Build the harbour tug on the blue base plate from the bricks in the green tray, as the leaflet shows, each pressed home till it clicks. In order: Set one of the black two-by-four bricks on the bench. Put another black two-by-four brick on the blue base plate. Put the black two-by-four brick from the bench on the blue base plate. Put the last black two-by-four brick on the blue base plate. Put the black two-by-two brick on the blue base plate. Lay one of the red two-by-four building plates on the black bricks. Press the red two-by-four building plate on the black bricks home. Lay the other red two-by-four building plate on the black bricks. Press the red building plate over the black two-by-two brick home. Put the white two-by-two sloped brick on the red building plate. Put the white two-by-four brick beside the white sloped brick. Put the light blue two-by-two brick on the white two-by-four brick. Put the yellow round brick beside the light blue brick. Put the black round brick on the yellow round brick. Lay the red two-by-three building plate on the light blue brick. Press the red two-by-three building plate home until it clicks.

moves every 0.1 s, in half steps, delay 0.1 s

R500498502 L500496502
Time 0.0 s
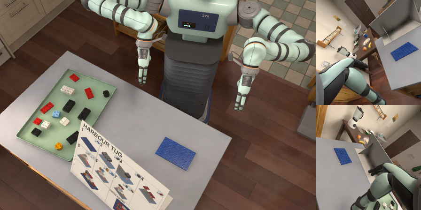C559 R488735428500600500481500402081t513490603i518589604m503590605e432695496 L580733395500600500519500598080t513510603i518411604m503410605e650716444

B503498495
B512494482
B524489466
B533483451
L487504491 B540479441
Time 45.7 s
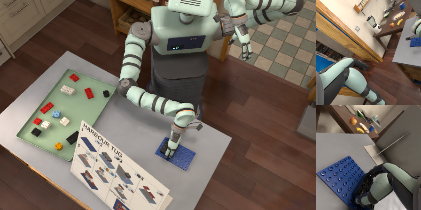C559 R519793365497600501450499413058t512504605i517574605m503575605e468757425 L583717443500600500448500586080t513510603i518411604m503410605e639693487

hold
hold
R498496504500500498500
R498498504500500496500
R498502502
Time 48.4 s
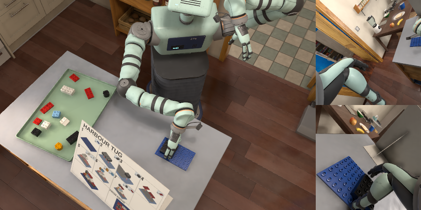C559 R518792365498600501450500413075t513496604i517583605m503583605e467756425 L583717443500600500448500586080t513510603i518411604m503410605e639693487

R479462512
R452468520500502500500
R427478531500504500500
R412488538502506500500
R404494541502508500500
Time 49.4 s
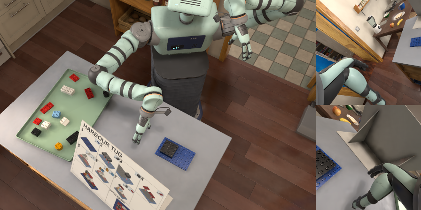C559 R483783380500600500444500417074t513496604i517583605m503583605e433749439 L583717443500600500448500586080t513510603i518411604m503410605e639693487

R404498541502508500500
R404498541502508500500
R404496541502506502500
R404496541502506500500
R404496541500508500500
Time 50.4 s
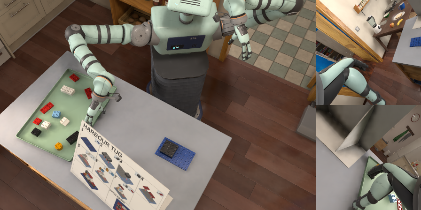C559 R429783399500600500434500425074t513496604i517583605m503583605e408730482 L583717443500600500448500586080t513510603i518411604m503410605e639693487

R426498448500506500500
R439500443500506500500
R450502449498506502500
R463506460498504502500
R472510469498504500500
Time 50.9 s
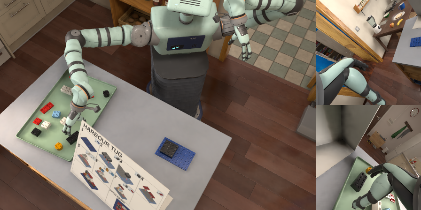C559 R409783386500600501430501429074t513496604i517583605m503583605e408736476 L583717443500600500448500586080t513510603i518411604m503410605e639693487

R484514482
R493514491
R500508496
hold
hold
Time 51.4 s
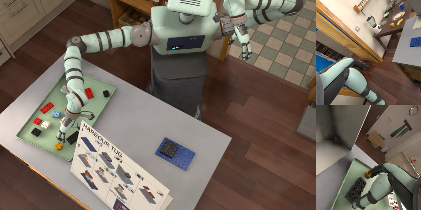C559 R404787381500600501429501430074t513496604i517583605m503583605e408741472 L583717443500600500448500586080t513510603i518411604m503410605e639693487

hold
hold
hold
R504496504
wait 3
R502506502
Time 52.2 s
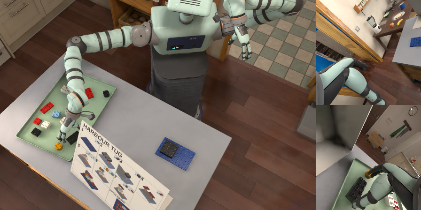C559 R405787381500600500429500430074t513496604i517583605m503583605e408741472 L583717443500600500448500586080t513510603i518411604m503410605e639693487

R502518504
R502524504
R502524504
R502518502
R502512502
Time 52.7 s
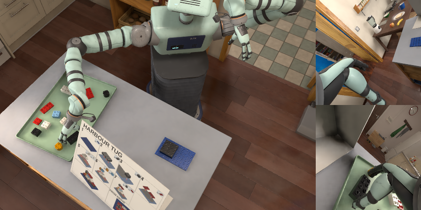C559 R405793381500600500429500430074t513496604i517583605m503583605e408742472 L583717443500600500448500586080t513510603i518411604m503410605e639693487

hold
hold
hold
Rt500507500i501495500m501494500
hold
Ri500495500m500494500
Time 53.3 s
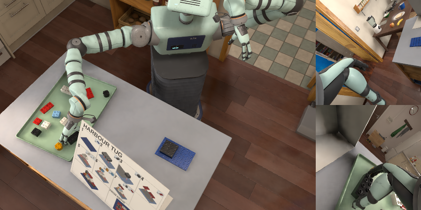C559 R405795381500600500429500430072t513497604i517582605m503582605e408743472 L583717443500600500448500586080t513510603i518411604m503410605e639693487

Rt500506500i500495500m500495500
Rt500507500i500495500m500495500
Rt500502500i500495500m500500501
Rt500506500i500498500m500499500
Rt500511500i500495500m500497500
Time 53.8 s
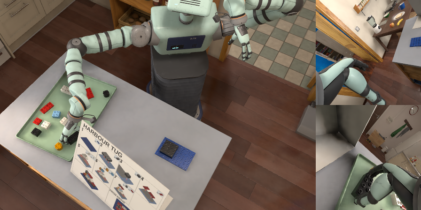C559 R405795381500600500429500430061t513503604i518576605m503576605e408743472 L583717443500600500448500586080t513510603i518411604m503410605e639693487

Rt500517500i500492501m500494500
Ri500491501
R502492502i499490500m500493499
R502484502i499489500
R502472504t501515499
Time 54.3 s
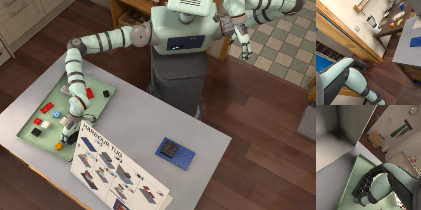C559 R405794381500600500429500430059t513505604i518576606m503576606e408743471 L583717443500600500448500586080t513510603i518411604m503410605e639693487

R505458507
R518452520
R539450538500498502500
R557460556500496500500
R568478569500496500500
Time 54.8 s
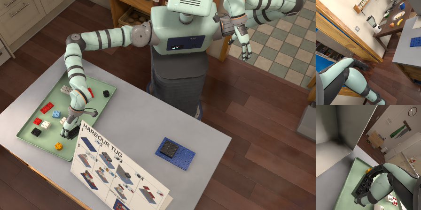C559 R409785385499600500429500429059t513504604i517575605m503575605e408737475 L583717443500600500448500586080t513510603i518411604m503410605e639693487

R578492565500494500500
R589498552502494498500
R596498527502494498500
R600498496502494500500
R600500476502494500500e514560416
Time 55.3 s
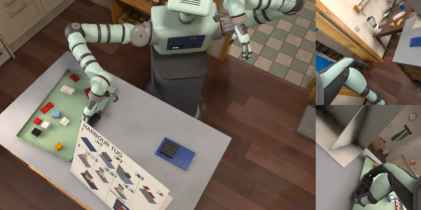C559 R431782399499600499433499426059t513504604i517575605m503575605e408731481 L583717443500600500448500586080t513510603i518411604m503410605e639693487

R599498464502494498500e527558406
R598496462500494498500
R598496462500494500500
R596496463500494500500
R596498463498494500500
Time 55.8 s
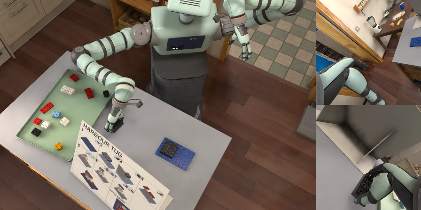C559 R457783389499600501437500422059t513504604i517575605m503575605e416745457 L583717443500600500448500586080t513510603i518411604m503410605e639693487

R596498463498492500500
R596496461
R596496461500494500500
R596498463498492500500
R594498463498494498500
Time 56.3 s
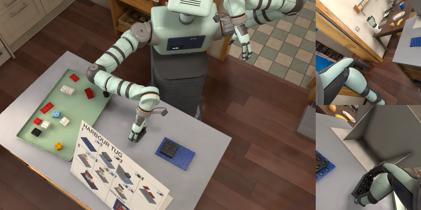C559 R484783378499600501442500419059t513504604i517575605m503575605e435750437 L583717443500600500448500586080t513510603i518411604m503410605e639693487

R594498463498494498500
R592498463498494498500e592518463
R591498465498494498500e593518471
R583500466498494500500
R571502472498494500500
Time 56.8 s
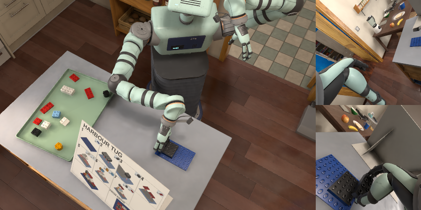C559 R510783367499600501446500416059t513504604i517575605m503575605e460752426 L583717443500600500448500586080t513510603i518411604m503410605e639693487

R558504477498496498500
R546510481
R531514486498498498500
R515518494
R504514500
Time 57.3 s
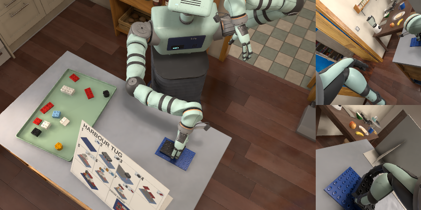C559 R526785361498600501449500414059t513504604i517575605m503575605e477753424 L584717443500600500448500586080t513510603i518411604m503410605e639693487

hold
R498498502
hold
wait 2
R496498502
R494498503
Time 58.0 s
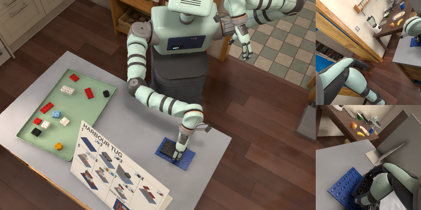C559 R527787360499600500449500414059t513504604i517575605m503575605e478754424 L583717443500600500448500586080t513510603i518411604m503410605e639693487

hold
hold
hold
R496508504500498498500t500524497i500485499m500492499
R495520507500496498500t501531495i500481499m500489499
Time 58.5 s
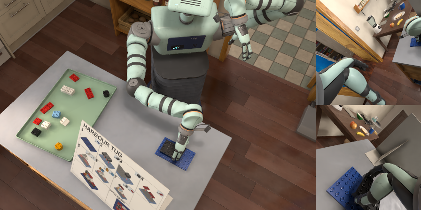C559 R526788360499600500450500414059t513504604i517575605m503575605e478755424 L583717443500600500448500586080t513510603i518411604m503410605e639693487

R496520504500496498500t501532495i500480499
R498516502
R496508504
R495502507
hold
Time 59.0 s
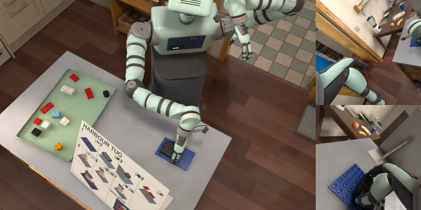C559 R525793361500600500451500413058t512505605i518575606m503575605e475758424 L583717443500600500448500586080t513510603i518411604m503410605e639693487

hold
hold
R496496502498500498500
R496496504498502496500
R498500504498502496500
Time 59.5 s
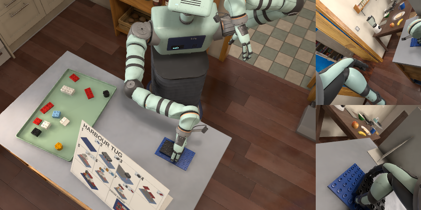C559 R525793361501600499451500413058t512505605i518575606m503575605e474758424 L583717443500600500448500586080t513510603i518411604m503410605e639693487

R498502504
R498504502
R500510502
R498516502t503531495i499480498
R498522502
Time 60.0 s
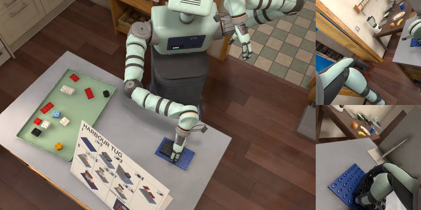C559 R525793361502600498451499413058t512505604i518575606m503575605e473759425 L583717444500600500448500586080t513510603i518411604m503410605e639693487

R498524502
R498528502
hold
hold
R498516502t501524497i500485499m500492499
R498508502t500508500i500495500m500497500
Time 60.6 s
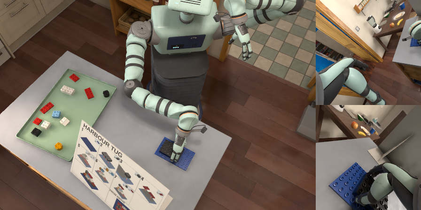C559 R525795361502600497451499413058t513505604i517575605m503575605e473760425 L584717444500600500448500586080t513510603i518411604m503410605e639693487

R498502502t500499500i500501500m500501500
R498498502t500499500
R498496502t500499500i500502500m500502500
Rt500499500i500502500m500502500
Rt500494500i500506500m500506500
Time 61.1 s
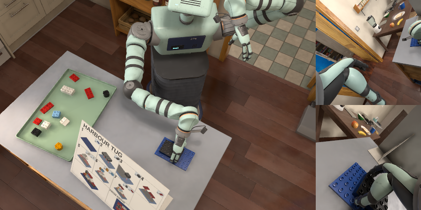C559 R525795361502600499451500413062t513502604i518577605m503577605e473760425 L583717443500600500448500586080t513510603i518411604m503410605e639693487

R500494504t500493500
R500490502t500495500i500503500m500503500
R498484502t500499500
R498474502i500499500
R498466504
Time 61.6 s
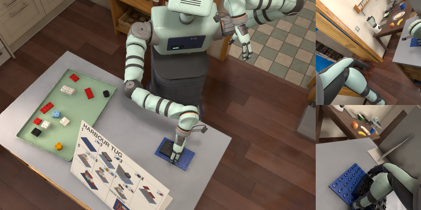C559 R525793361502600498451500413074t512496604i518582605m503582605e473759425 L583717443500600500448500586080t513510603i518411604m503410605e639693487

R498462504
R500466502
R500478502
hold
hold
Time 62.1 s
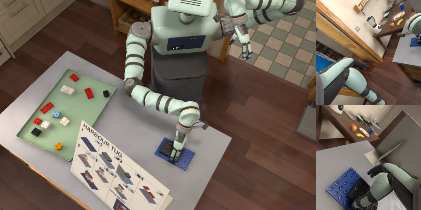C559 R525785361502600498451500413073t512497604i518581605m503582605e474755424 L583717443500600500448500586080t513510603i518411604m503410605e639693487

hold
R481490510t500506500i500493500m500494500
R462484519t500512500i500488500m500488500
R441486527t500512500i500487500m500487500
R424492535t500512500i500493500m500488500
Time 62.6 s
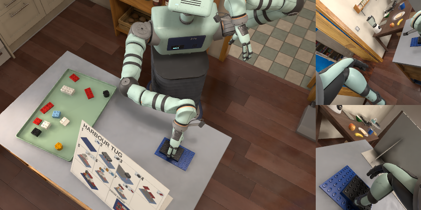C559 R520784363502600498451500413057t513504605i518573605m503575605e469754425 L584717443500600500448500586080t513510603i518411604m503410605e639693487

R410496539t500504500i500495500m500495500
R404496541502500502500t500504500i500497500m500496500
R404498543t500503500i500497500m500499500
R404498543t501511499i500492500m500497500
R404496541t500501500i500499500m501500500
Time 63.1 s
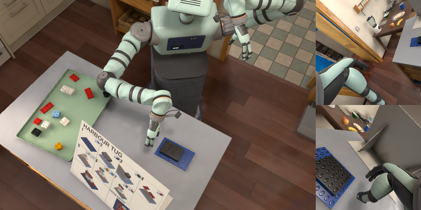C559 R495783374502600498451499413041t513513605i518566605m503566605e444754432 L583717443500600500448500586080t513510603i518411604m503410605e639693487

R404496541
R404496543502498502500m500501500
R404498543
R402498542
R404496541
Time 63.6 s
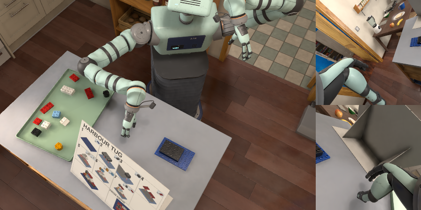C559 R468783385502600498452499412040t513513605i518565605m503566605e421751449 L583717443500600500448500586080t513510603i518411604m503410605e639693487

R404496543
R404496543502500500500
R406496541
R406496541
R406496537502500502500
